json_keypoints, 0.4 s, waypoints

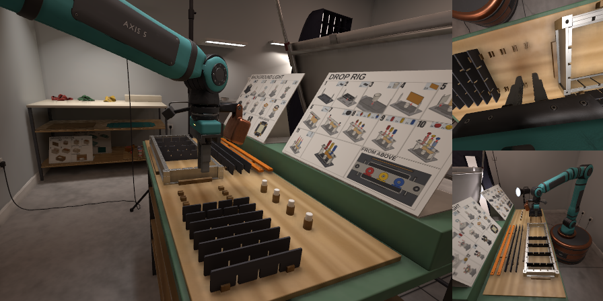R 577 156 92, 0 1 -100, 17 98 1, 20. Camera 314 -360 299, 52 81 -27, 85 -53 5
{"arm": {"points": [576.6, 155.7, 211.7, 573.2, 136.6, 91.6, 580.2, 176.1, 91.8]}}

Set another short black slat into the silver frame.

{"arm": {"points": [558.0, 52.3, 199.2, 554.8, 32.3, 79.3, 561.8, 71.8, 79.2]}}
